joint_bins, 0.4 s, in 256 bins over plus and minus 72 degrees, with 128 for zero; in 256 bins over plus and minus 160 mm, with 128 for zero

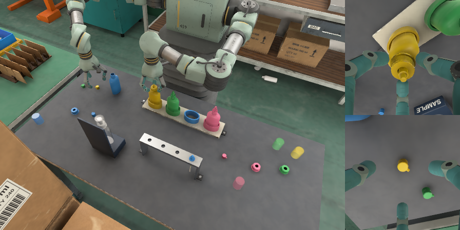R joints 100 71 -120 112 -118 82 -114, 407 -407 59, 0 0 -100, 66 -75 0, 77, tips 0 -47 147, 40 23 147, -41 23 147. L joints 82 5 -84 107 -137 120 144, 383 -63 136, 0 0 -100, 12 99 0, 41, tips 0 29 147, 25 -14 147, -24 -14 146. Torso joints 412. Base. Camera 1011 325 861, -56 -26 -79, -43 90 1

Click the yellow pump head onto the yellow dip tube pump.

128 128 128 128 128 128 128 139 128 128 128 128 128 128 128 128 128 127 127 129 127 125 132 143 74 128 128 128 128 128 128 128 128 128 128 128 128 128
